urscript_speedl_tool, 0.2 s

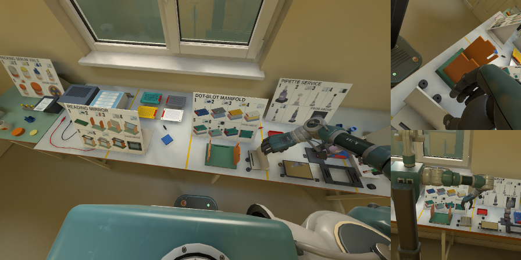R 386 646 239, 0 100 0, -99 0 -12, 28, tips 15 26 124, 21 68 126, 4 69 125, -12 69 122, -27 70 109. Base. Head 4 60. Camera 805, 0 87 50, 100 0 0

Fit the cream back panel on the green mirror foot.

speedl(in_tool([0.001, 0.003, 0.066, 0.00, 0.00, 0.00]), a=5)
rq_move(185)
set_thumb([0.000, 0.008, 0.000])
set_index([0.000, -0.008, 0.000])
set_middle([0.000, -0.008, 0.000])
set_ring([0.000, -0.008, 0.000])
set_little([0.000, -0.008, 0.000])
set_base([0.000, 0.000, 0.00])
set_head([0.00, 0.00])
